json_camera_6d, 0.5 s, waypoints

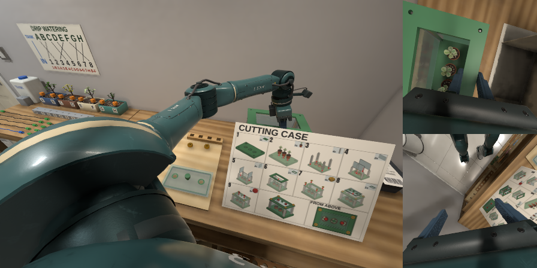R 315 125 94, 0 78 62, -61 -49 62, 110. L 335 -20 631, 31 79 54, -24 61 -75, 30. Base. Head 53 38. Camera 540, 0 -78 -62
{"right": {"position": [0.315, 0.125, 0.094], "rotation": [-0.796, 0.376, -0.474, -0.606, -0.495, 0.623], "gripper": 0.110}, "left": {"position": [0.335, -0.020, 0.631], "rotation": [0.920, -0.100, -0.379, -0.245, 0.609, -0.755], "gripper": 0.030}, "base": [0.000, 0.000, 0.000], "head": [0.920, 0.671]}

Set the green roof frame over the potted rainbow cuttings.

{"right": {"position": [0.314, 0.125, 0.094], "rotation": [-0.796, 0.377, -0.474, -0.606, -0.495, 0.623], "gripper": 0.110}, "left": {"position": [0.335, -0.011, 0.637], "rotation": [0.920, -0.099, -0.380, -0.244, 0.613, -0.751], "gripper": 0.000}, "base": [0.000, 0.000, 0.000], "head": [0.919, 0.670]}
